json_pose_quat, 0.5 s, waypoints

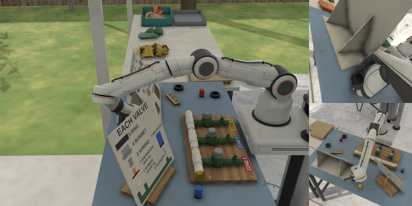R 699 21 874, 0 0 -100, -79 -62 0, 51, tips 20 29 177, 34 101 178, 9 102 178, -14 59 81, -31 59 73. Base. Camera 561 1189 1723, 2 -86 -51, -100 -2 -1
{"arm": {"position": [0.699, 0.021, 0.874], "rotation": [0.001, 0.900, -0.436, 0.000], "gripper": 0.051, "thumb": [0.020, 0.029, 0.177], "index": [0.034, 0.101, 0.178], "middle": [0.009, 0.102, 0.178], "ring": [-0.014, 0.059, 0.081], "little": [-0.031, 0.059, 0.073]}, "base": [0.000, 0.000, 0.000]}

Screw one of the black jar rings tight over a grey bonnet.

{"arm": {"position": [0.701, 0.024, 0.900], "gripper": 0.037, "thumb": [0.022, 0.043, 0.175], "index": [0.033, 0.094, 0.177], "middle": [0.009, 0.098, 0.176], "ring": [-0.014, 0.061, 0.079], "little": [-0.031, 0.059, 0.072]}, "base": [0.000, 0.000, 0.001]}
